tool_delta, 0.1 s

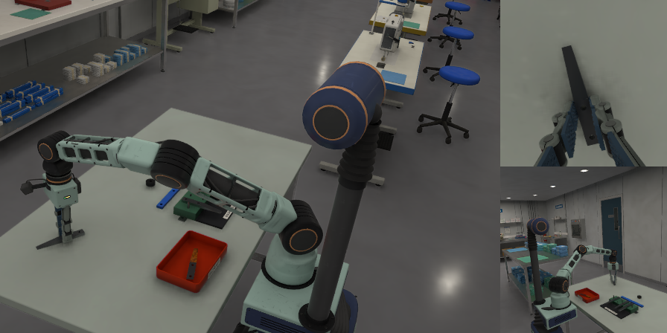R -416 945 1123, 1 100 0, -62 0 78, 20. Base. Camera 1828, 6 51 86, 99 -12 0

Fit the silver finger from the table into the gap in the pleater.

R500500500500500500480 B500500500
